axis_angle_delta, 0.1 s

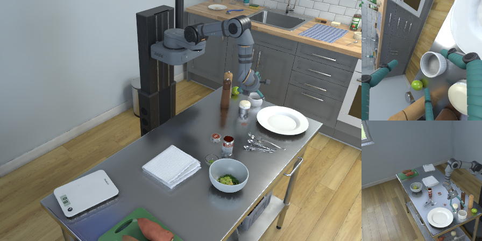R 513 179 95, -14 75 -65, 91 -17 -38, 128. Base. Camera 1238 -1335 1009, -53 63 -57, 76 65 1

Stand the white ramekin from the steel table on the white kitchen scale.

position: -0.2 1.8 -1.8; rotation: -0.76 -0.65 0.00 0.5
